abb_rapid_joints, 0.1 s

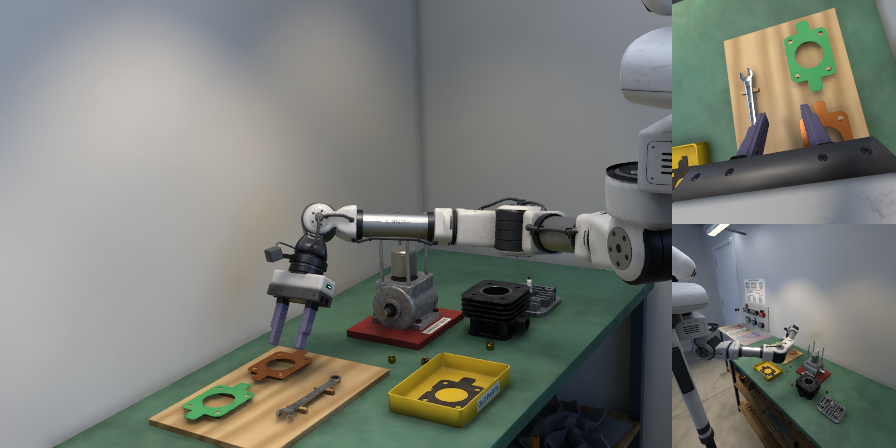R joints 43 79 -82 76 -73 77 -59, 845 71 99, -1 56 -83, 100 -1 -2, 46. Torso joints 661. Base. Camera -61 1241 680, 54 -80 -25, -84 -55 -6
MoveAbsJ [42.7,79.4,-82.2,75.9,-72.6,77.5,-59.4], vmax, fine, tool0;
g_MoveTo 45.6;
Set_torso [661.3];
Set_base [0.0,0.0,0.0];

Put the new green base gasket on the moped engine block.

MoveAbsJ [34.9,78.6,-79.2,62.8,-70.0,77.3,-66.0], vmax, fine, tool0;
